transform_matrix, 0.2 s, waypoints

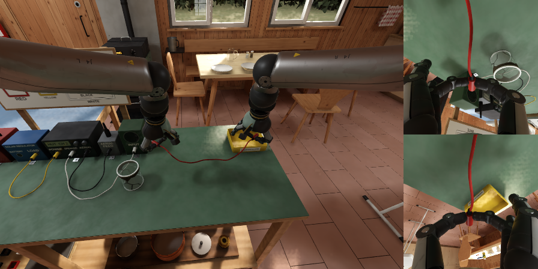R 625 -255 175, 28 -15 -95, 69 72 9, 7, tips 0 -15 129, 23 77 145, 0 10 131, -23 79 145. L 625 113 173, 28 15 -95, -68 73 -8, 7, tips 0 15 129, 23 -79 144, 0 -10 131, -23 -77 146. Base. Camera 141 -9 614, 77 -7 -64, -9 -100 0
right matrix: -0.667 0.691 0.277 0.625 0.681 0.717 -0.150 -0.255 -0.303 0.088 -0.949 0.175; gripper: 0.007; thumb: 0.000 -0.015 0.129; index: 0.023 0.077 0.145; middle: 0.000 0.010 0.131; ring: -0.023 0.079 0.145
left matrix: -0.678 -0.681 0.276 0.625 -0.670 0.727 0.148 0.113 -0.302 -0.084 -0.950 0.173; gripper: 0.007; thumb: 0.000 0.015 0.129; index: 0.023 -0.079 0.144; middle: 0.000 -0.010 0.131; ring: -0.023 -0.077 0.146
base: 0.000 0.000 0.000

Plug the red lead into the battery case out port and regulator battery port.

right matrix: -0.757 0.573 0.314 0.637 0.570 0.814 -0.110 -0.242 -0.319 0.096 -0.943 0.202; gripper: 0.000; thumb: 0.000 -0.006 0.123; middle: 0.000 -0.003 0.123; ring: -0.023 0.078 0.145
left matrix: -0.770 -0.560 0.304 0.636 -0.555 0.824 0.112 0.114 -0.314 -0.083 -0.946 0.197; gripper: 0.000; thumb: 0.000 0.003 0.122; index: 0.023 -0.078 0.145; middle: 0.000 0.008 0.119
